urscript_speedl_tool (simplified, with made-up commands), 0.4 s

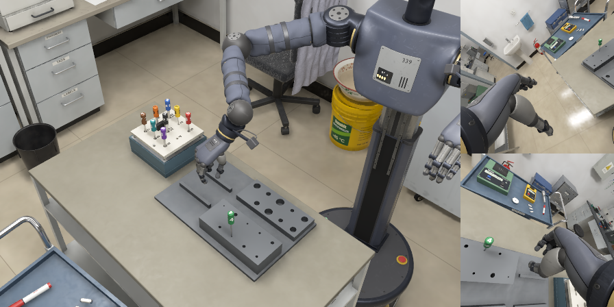R -56 1068 1024, 0 100 1, -87 0 -49, 14, tips 15 26 124, 15 68 126, 7 43 74, -10 40 66, -22 39 60. L 493 803 825, 0 100 0, 75 0 67, 96, tips 15 12 123, 21 -106 124, 4 -106 125, -13 -107 122, -28 -104 102. Base. Camera 2143, 0 69 73, 100 0 0

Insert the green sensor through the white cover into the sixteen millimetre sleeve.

right: speedl(in_tool([0.202, -0.011, 0.018, -0.01, 0.01, -0.55]), a=5)
right: rq_move(217)
right: set_thumb([0.000, 0.000, 0.000])
right: set_index([0.000, 0.000, 0.000])
right: set_middle([0.000, 0.000, 0.000])
right: set_ring([0.000, 0.000, 0.000])
right: set_little([0.000, 0.000, 0.000])
left: speedl(in_tool([0.000, 0.000, 0.000, 0.00, 0.00, 0.00]), a=5)
left: rq_move(0)
left: set_thumb([0.000, 0.000, 0.000])
left: set_index([0.000, 0.000, 0.000])
left: set_middle([0.000, 0.000, 0.000])
left: set_ring([0.000, 0.000, 0.000])
left: set_little([0.000, 0.000, 0.000])
set_base([0.000, 0.000, 0.000])
